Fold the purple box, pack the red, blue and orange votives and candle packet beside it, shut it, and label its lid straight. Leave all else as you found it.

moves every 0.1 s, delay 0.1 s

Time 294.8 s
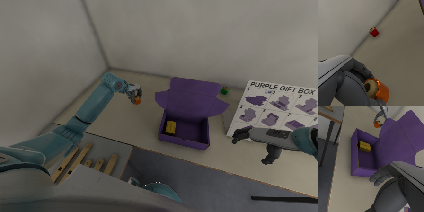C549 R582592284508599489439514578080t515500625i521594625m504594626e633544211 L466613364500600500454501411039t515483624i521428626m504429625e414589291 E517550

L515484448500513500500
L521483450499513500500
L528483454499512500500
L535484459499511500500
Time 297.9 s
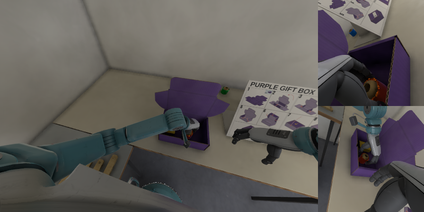C549 R582592284508599489439514578080t515500625i521594625m504594626e633544211 L540625316500600500414500449045t514486624i521426626m504426626e449594292 E517550

L500500500t500501500i500495500
Lt501499500
hold
L500493500
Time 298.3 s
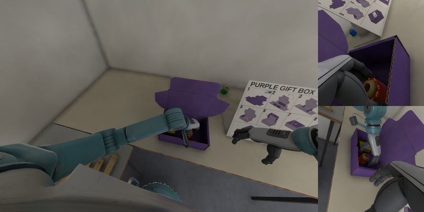C549 R582592284508599489439514578080t515500625i521594625m504594626e633544211 L540625316500600500414500449052t515487624i521421626m504420626e449594292 E517550

L500480501
L501466504
L502455507
L502461507
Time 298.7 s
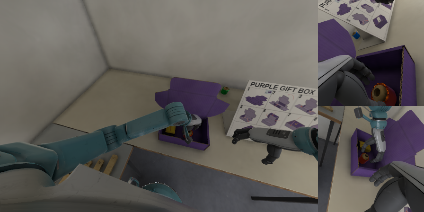C549 R582592284508599489439514578080t515500625i521594625m504594626e633544211 L540612317500600500414500449051t515486624i521421626m504420626e452591296 E517550

L501479504
hold
hold
hold
L477498503501499500500t500505500i500494500m500495500
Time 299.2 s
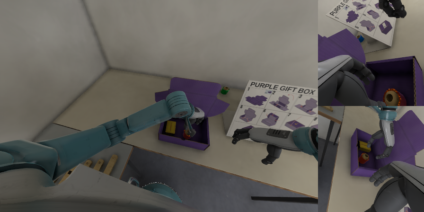C549 R582592284508599489439514578080t515500625i521594625m504594626e633544211 L540607318500600500414500449051t515486624i521421626m504420626e454589298 E517550

L454495506501498499500t500510500i500489500m500489500
L442494508501498499500t500511500i500489500m500489500
L442494508500497499500
L443496510501497499500
